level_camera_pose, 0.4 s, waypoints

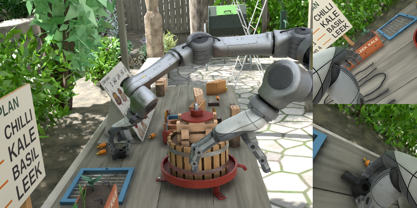R -173 583 1322, 0 100 0, -91 0 42, 27, tips 15 28 134, 26 72 135, 6 71 135, -11 44 64. L 138 400 781, -3 100 1, 99 3 -13, 104, tips 7 27 126, 25 -129 125, 7 -129 125, -12 -129 121. Base. Camera 602, -2 29 96, 100 7 0
R457646581500600500409500542027t500500500i500500500m500500500r500500500 L534600445497600501599503487104t500500500i500500500m500500500r500500500 B500500500

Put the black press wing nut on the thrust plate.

R457637581500600500409500542013t503533488i498481494m500485494r500501497 L535600445497600501599503487104t500499500r500499500
